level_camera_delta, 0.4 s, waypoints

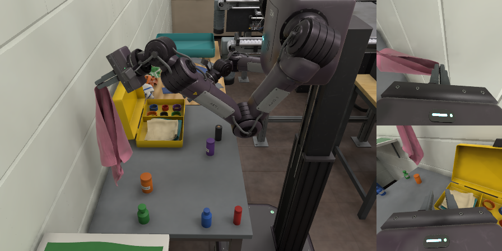R -13 673 1141, -76 42 -50, -55 0 84, 30. L -251 398 757, -85 50 15, -45 -85 26, 2. Base. Camera 905, -1 59 81, 100 2 0

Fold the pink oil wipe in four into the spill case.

R500500500 L500500500500500500498 B500500500
